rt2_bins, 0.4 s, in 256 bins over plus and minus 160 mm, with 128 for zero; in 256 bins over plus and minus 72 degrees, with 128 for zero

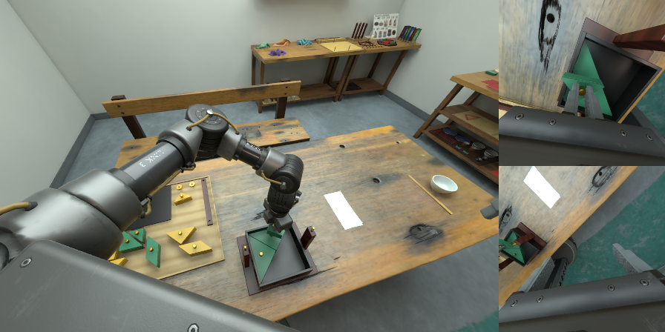R 433 -462 1209, 0 0 -100, 0 -100 0, 110. L 429 12 901, -1 0 -100, -77 -64 0, 12. Base. Head 16 48. Camera 126 21 1548, 64 18 -74, 27 -96 0

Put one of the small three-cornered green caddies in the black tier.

0 128 128 128 128 128 128 0 141 85 124 128 127 117 255 128 128 128 128 128
